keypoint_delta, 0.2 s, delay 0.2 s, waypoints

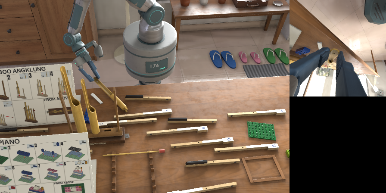R -279 1161 1246, 50 72 -48, 74 -7 67, 24. Base. Camera 1959, -1 73 69, 100 1 0

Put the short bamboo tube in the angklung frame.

R528417461488534552452538520 B500501500
